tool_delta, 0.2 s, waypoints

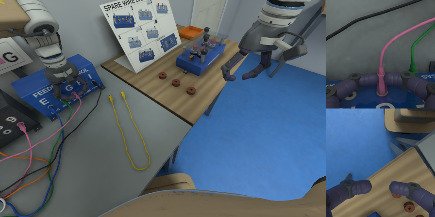R 216 240 283, 0 100 0, -98 0 -18, 22, tips 0 -20 129, 0 19 130. L -348 375 338, -6 99 -8, -63 -10 -77, 5, tips 0 12 130, 0 -10 130. Base. Camera 414, 0 80 60, 100 0 0

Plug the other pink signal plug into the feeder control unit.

R499500500500500500501t500500500i500500500 L499501500500499500495t500490494i500514490 B500500500
